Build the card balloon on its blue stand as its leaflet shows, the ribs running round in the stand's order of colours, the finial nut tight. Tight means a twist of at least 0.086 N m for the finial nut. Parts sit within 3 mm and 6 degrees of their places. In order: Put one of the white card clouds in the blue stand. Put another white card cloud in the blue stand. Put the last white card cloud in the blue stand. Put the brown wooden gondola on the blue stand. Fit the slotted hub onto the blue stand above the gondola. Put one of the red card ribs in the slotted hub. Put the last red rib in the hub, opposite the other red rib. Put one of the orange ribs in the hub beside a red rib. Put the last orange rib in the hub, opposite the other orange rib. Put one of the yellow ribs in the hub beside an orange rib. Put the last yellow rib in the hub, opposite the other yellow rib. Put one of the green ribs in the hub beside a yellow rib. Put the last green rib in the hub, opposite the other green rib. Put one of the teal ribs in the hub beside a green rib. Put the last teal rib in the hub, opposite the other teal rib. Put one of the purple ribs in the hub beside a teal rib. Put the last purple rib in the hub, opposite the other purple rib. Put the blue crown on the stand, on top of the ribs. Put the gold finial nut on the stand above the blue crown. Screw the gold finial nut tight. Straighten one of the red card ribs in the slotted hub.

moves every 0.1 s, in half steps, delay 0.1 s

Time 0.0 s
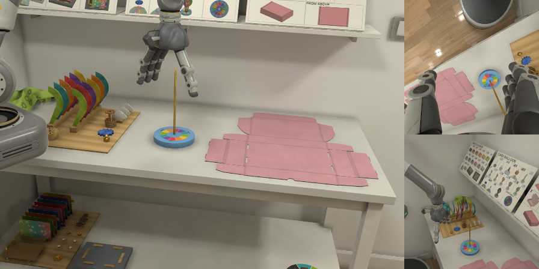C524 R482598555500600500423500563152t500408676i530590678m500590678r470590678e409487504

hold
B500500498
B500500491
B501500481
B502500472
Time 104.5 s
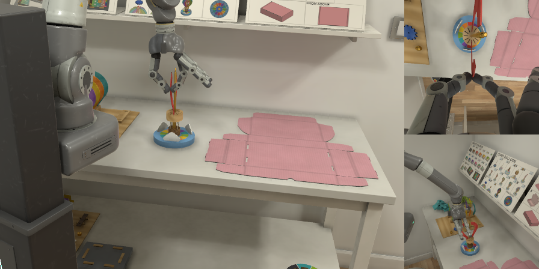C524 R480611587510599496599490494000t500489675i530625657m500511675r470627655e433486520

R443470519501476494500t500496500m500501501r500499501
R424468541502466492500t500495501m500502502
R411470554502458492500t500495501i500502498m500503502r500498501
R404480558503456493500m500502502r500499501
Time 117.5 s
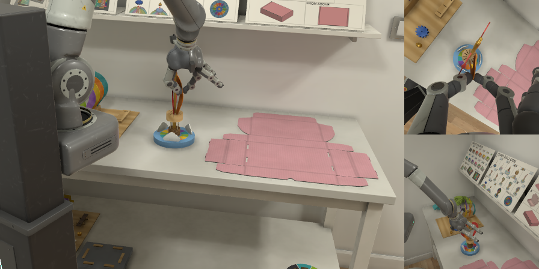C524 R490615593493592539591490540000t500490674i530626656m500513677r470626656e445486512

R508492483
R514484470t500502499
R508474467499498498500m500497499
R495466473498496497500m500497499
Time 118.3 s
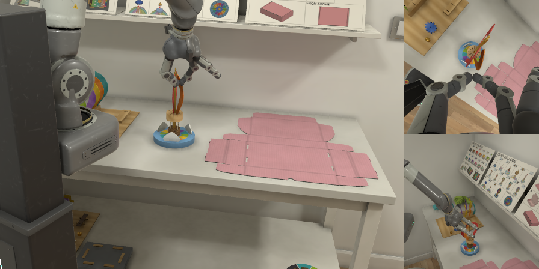C524 R486605586494593536587488547000t500488674i530624657m500512676r470626656e436482503

R410490559485472491500i500502498m500501501
R413508576486470490500t500498501i500503497
R418522587487470491500i500503497
R420530591487470491500i500505496
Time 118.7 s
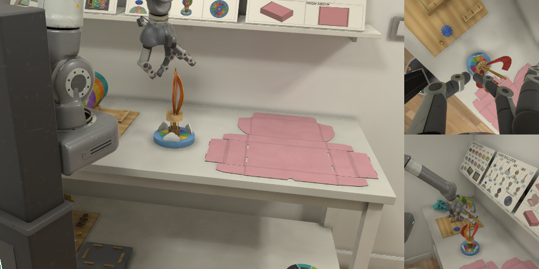C524 R466603598495597525575488565005t500485675i530621660m500513678r470625656e433483506

R418534592488470489500
R417534590490470488500i500505496
R419532589493470488500
R419534589494470487500i500501499
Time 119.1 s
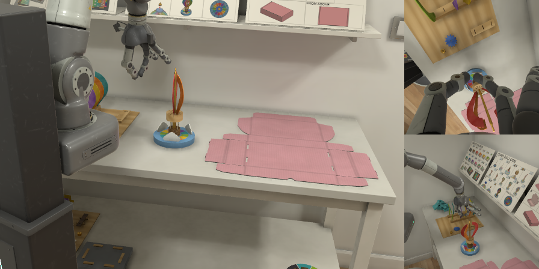C524 R448610618498599514557490582006t500484676i530624658m500513678r470625656e437488526

R419536589493470485500
R419536589493470485500
R422534587494472487500
R429534578497474488500
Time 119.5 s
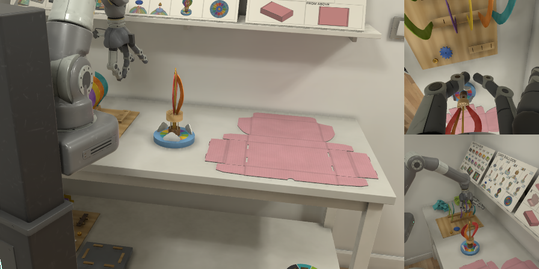C524 R430618637506600507535491593006t500484676i530625657m500513678r470625656e433499547

R439530564498478489500
R450526553499482491500
R463522540500486493500
R474520526501492494500
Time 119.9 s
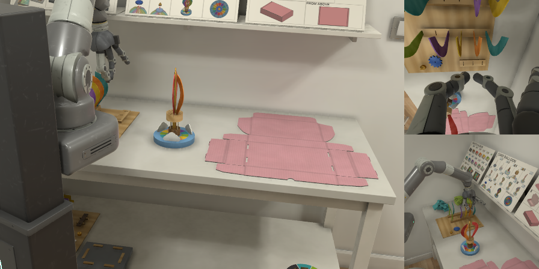C524 R417624652513599505518492598006t500484676i530625657m500513678r470625656e425512562

R482516513
R490512506502498499500
R495506503
R498502501
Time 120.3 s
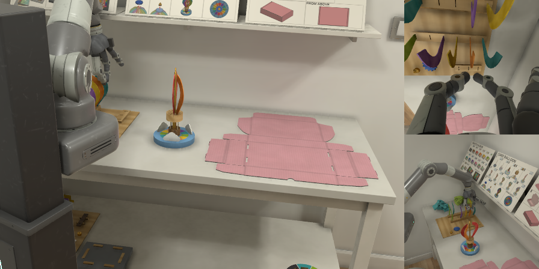C524 R412628656516599506514492599006t500484676i530625657m500513678r470625656e421516566

hold
hold
hold
R493514497501500502500t500497500m500503500
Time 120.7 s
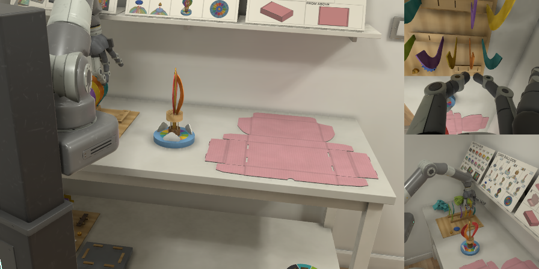C524 R412629656516599507514491599006t500484676i530625657m500513678r470625656e421516566

R486526497
R486526497501500502500t500498500
R490520499
R493516500
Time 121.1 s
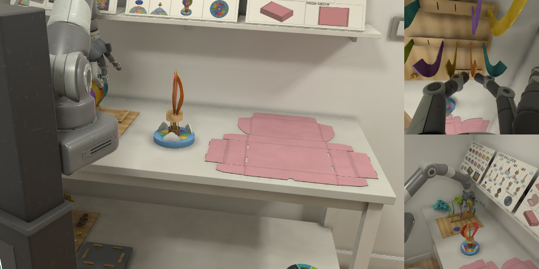C524 R409633656515599507514491599011t500482676i530625657m500516678r470625656e421518567

R496510500
R497506499
hold
Rt500499500
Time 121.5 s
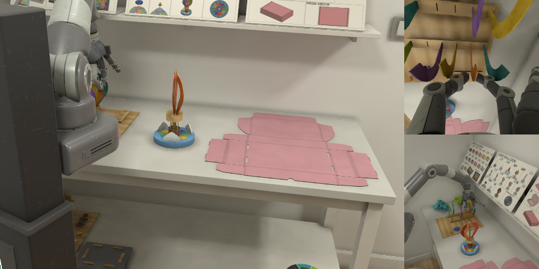C524 R409635656514599507514491599010t500483676i530625657m500516678r470625656e420519568

hold
Ri500501498m500488496r500501499
Rt500515495m500486494
Rt500518494
Ri500501499m500491495
Ri500499501m500487493
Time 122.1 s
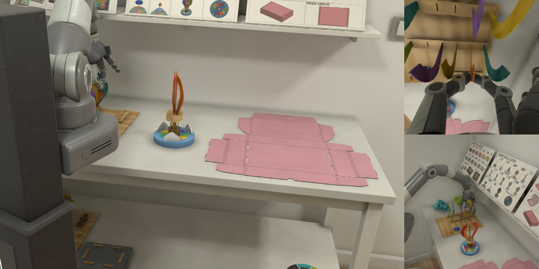C524 R409635656514599507514491599000t500489674i530625656m500509675r470626656e420519568

Rm500487494
Ri500499501
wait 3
R500484500
R501468502
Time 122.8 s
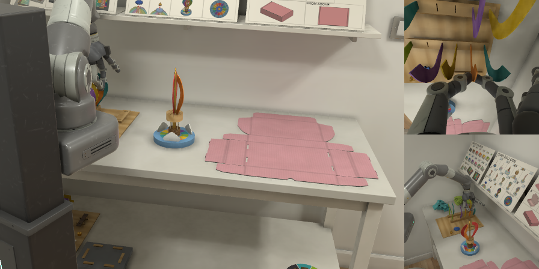C524 R409635656514599507514491599000t500491674i530625656m500510675r470626656e420519567

R503458501
R506460498500498500500
R518466495502490499500
R534476490502480499500
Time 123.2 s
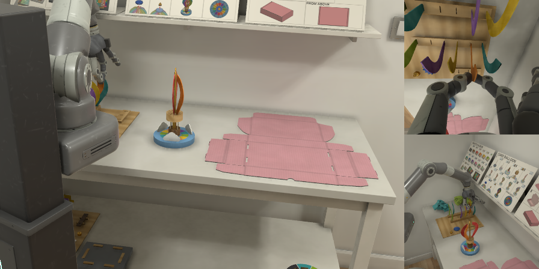C524 R409627656514599508513490599000t500491674i530625656m500510675r470626656e420515565

R554482488503466501500
R569486482504454502500
R582486477503446505500
R588482471500440507500
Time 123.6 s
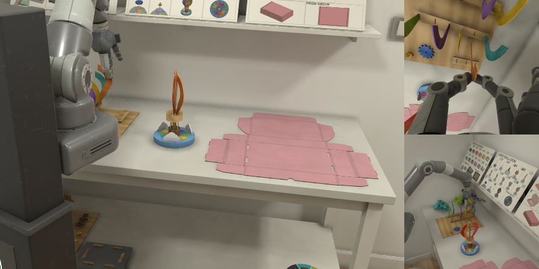C524 R420623654512598513488488599000t500491674i530625656m500510675r470626656e429509559

R586480467497438507500
R581478468495438508500
R579478467493438507500
R579480467493438507500
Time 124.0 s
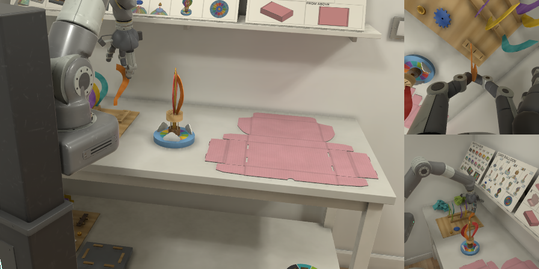C524 R438619647500599515445487582000t500491674i530625656m500510675r470626656e446504549

R579478467490438506500
R580478466489438505500
R580478469489436505500
R578480470488436503500
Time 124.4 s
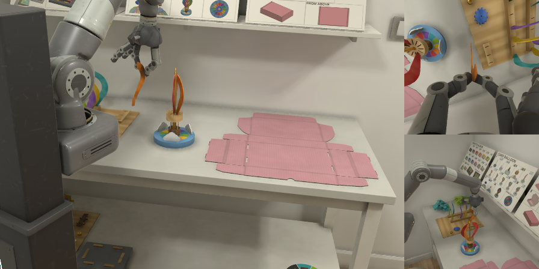C524 R456614639491599507413489547000t500491674i530625656m500510675r470626656e459505544

R573484473488444500500
R562486478490452499500
R547490485490460499500
R538496493490470499500
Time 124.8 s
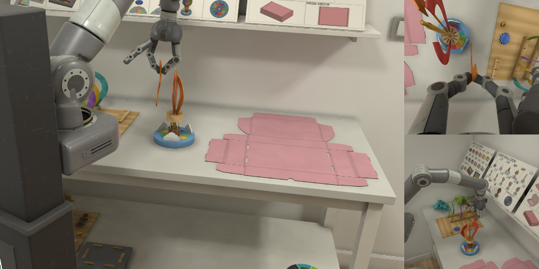C524 R471610633489599496401490506000t500491674i530625656m500510675r470626656e467509543

R528502496492480498500
R520506494494486499500
R512508493496492500500
R506510494497496499500e509510504
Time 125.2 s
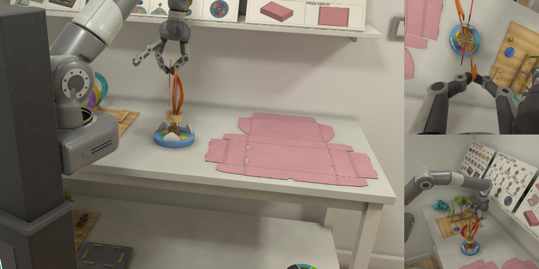C524 R478610631491599489401490488000t500491674i530625656m500510675r470626656e469512546

R502508499
hold
hold
hold
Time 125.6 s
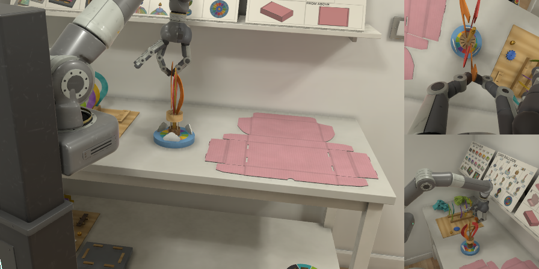C524 R479611631492599487401490486000t500491674i530625656m500510675r470626656e471514546

hold
R499500498500498496500
R496500498500496493500
R497506499
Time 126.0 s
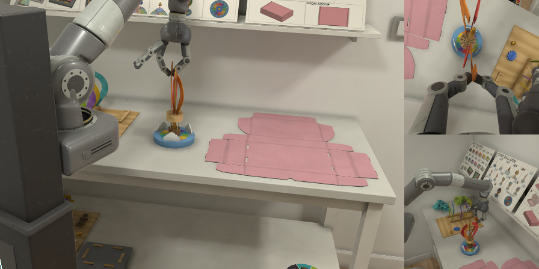C524 R479611630494599487401492485000t500491674i530625656m500510675r470626656e470513546

R500510500501500497500
R503510501
R500506500
R499504503
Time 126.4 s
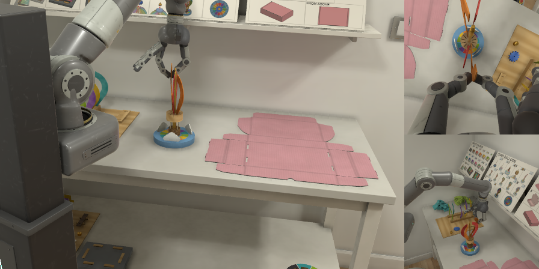C524 R479613631496599487401494485000t500491674i530625656m500510675r470626656e469513546

R500502504501500502500
R500500507503500501500
R500500507
R499500506503500501500
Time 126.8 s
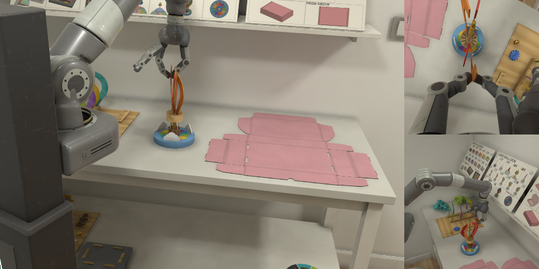C524 R479613632495599488401493485000t500491674i530625656m500510675r470626656e470513547

R498500504503496501500
R491498496508482502500
R480494487512468504500
R477492479514460503500
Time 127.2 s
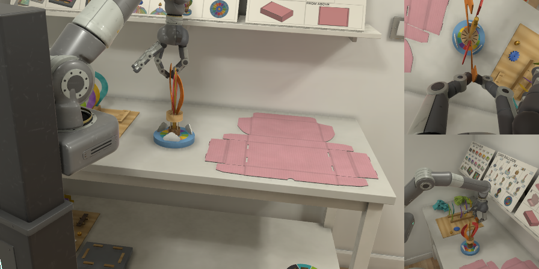C524 R477613632495600492403493475000t500491674i530625656m500510675r470626656e470513545

R483494477515462505500
R497492473521478511500
R511490469526492515500
R515494472522500512500
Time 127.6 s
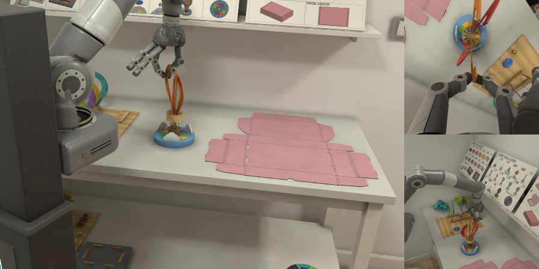C524 R475612627491599505412494454000t500491674i530625656m500511675r470626656e472506535

R510498482515502509500
R503502493508500505500
hold
hold
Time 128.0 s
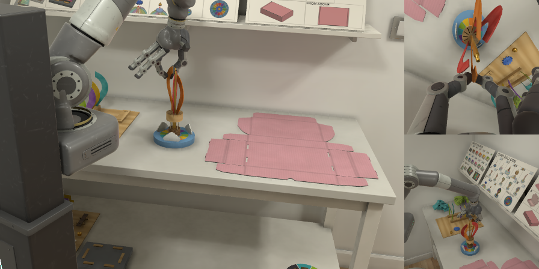C524 R476611623486598514412494453000t500491674i530625656m500511675r470626656e475503524

hold
R504500500498502501500
R506502498497502502500
R506504501494502502500
R505504504489502497500
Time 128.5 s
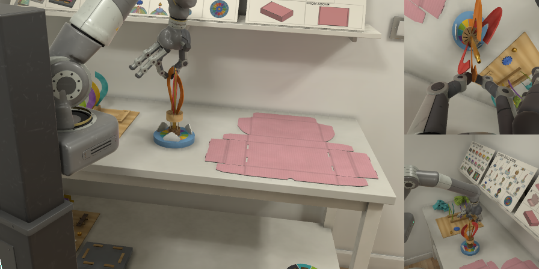C524 R477612623485598513411493454000t500491674i530625656m500511675r470626656e476503525

R500504504481502493500
R499506506474500488500
R497508507469500484500
R497510507466500484500
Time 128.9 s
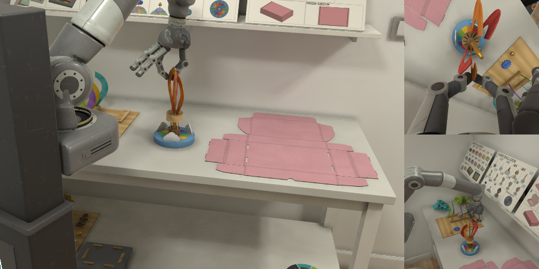C524 R478613624489599500411490456000t500491674i530625656m500511675r470626656e474506533

R498510504470500486500
R498510501478500488500
R500506500487498491500
R500504500
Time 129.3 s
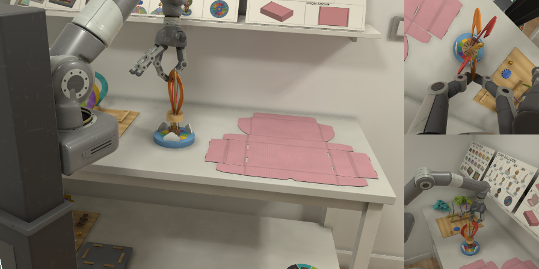C524 R477615624499598479410490458000t500491674i530625656m500511675r470626656e469512546

hold
R501502497
hold
hold
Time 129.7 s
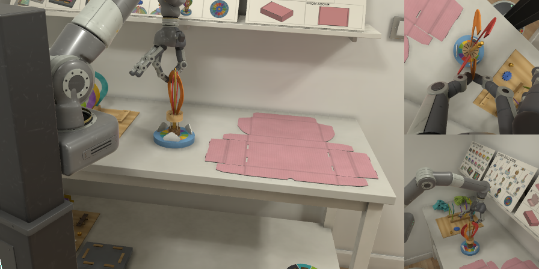C524 R477615624501597477410491457000t500491674i530625656m500511675r470626656e468513548

Rt500508497m500493498
Rt500503499m500497499
Rt500501500m500499500
Rt500500499
Rt500501499
Rm500498499
hold
Rm500497499
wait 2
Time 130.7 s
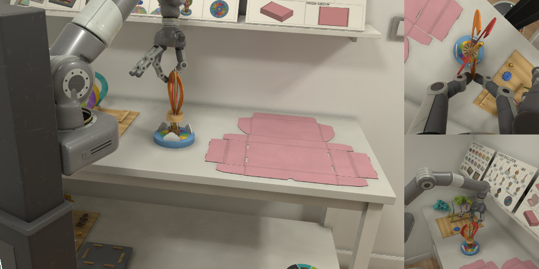C524 R477615624501597477410491457000t500490674i530625656m500512676r470626656e468513548

hold
Rm500497498
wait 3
R492490517
R483482532
R477482531500504500500
R473486522502510499500
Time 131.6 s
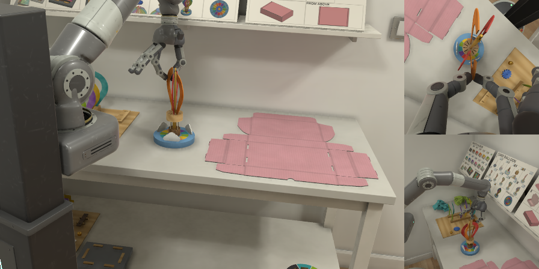C524 R476613628501597477410491457000t500490674i530625656m500512675r470626656e467514550

R467496507503522498500m500496499
R456508494503536498500t500496500m500500501
R447514498502550499500t500494501m500501502r500499501
R443514507498558501500m500502502
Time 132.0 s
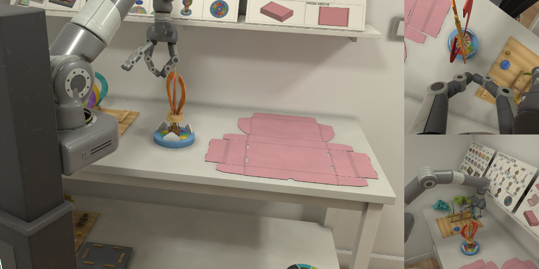C524 R468613630499598479404493473000t500490674i530625656m500511675r470626656e464513551

R440516514496562500500t500496501m500503502
R439516515494566502500
R440514514495566503500t500498501
R441514516498566504500e499504506
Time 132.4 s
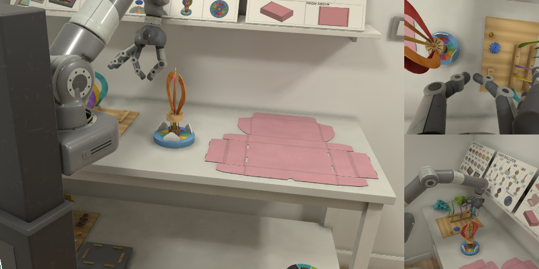C524 R454616632489597479402493521006t500485675i530625656m500513678r470625656e461515554

R440514517496566505500
R441514516496566505500
R441514518497566507500
R441512518497566507500
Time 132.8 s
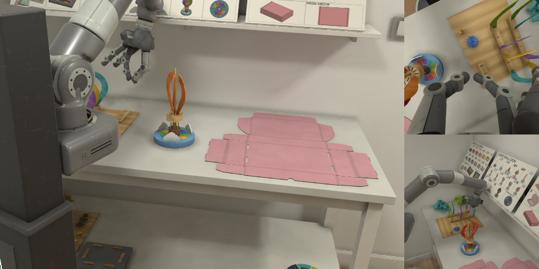C524 R441619636477596484426493566007t500483676i530625656m500514678r470625656e459515556

R440512517497566507500
R441514518500564507500
R442514517502562506500
R443514515500560507500
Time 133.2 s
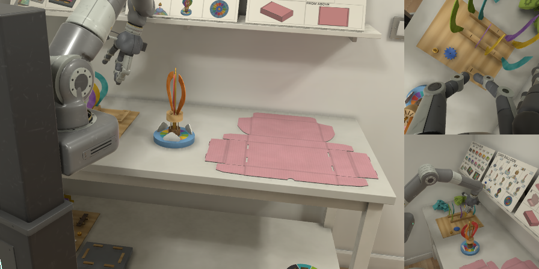C524 R427622640468595496467493594007t500483676i530625656m500514678r470625656e456513555

R451514512502552506500
R460512511503542505500
R469512508502530503500
R475514506502520503500
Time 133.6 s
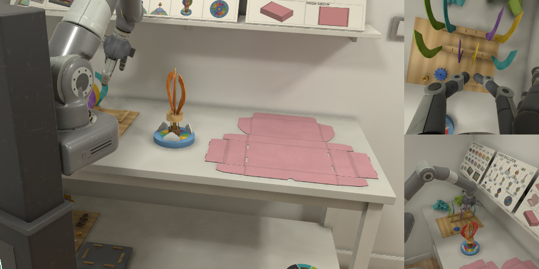C524 R416625644465593510507493599007t500483676i530624656m500514678r470625656e450509554

R482516505501512502500
R489512502
R496506500
R500502500
